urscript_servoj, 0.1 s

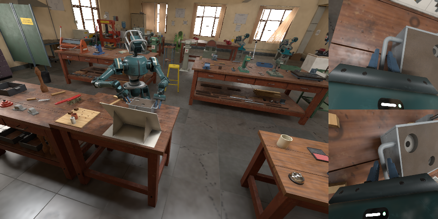R joints 57 51 -50 96 -90 84 -109, 498 -214 81, 9 45 -89, 54 73 42, 24. L joints 65 6 -47 56 -131 70 -4, 681 21 77, 44 -36 -82, -62 -78 1, 24. Torso joints 377. Base. Camera 1792 -458 788, -77 38 -52, 41 91 6
servoj([0.9927, 0.8922, -0.8797, 1.6679, -1.5794, 1.4634, -1.9111]) # right
rq_move(200) # right
servoj([1.1396, 0.1128, -0.8244, 0.9793, -2.2787, 1.2171, -0.0713]) # left
rq_move(200) # left
set_torso([0.377])
set_base([0.000, 0.000, 0.0000])

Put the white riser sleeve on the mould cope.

servoj([1.0096, 0.9165, -0.8642, 1.6928, -1.5547, 1.4885, -1.8985]) # right
servoj([1.1586, 0.1160, -0.8217, 0.9934, -2.2724, 1.2425, -0.0602]) # left
set_base([0.000, 0.000, -0.0002])
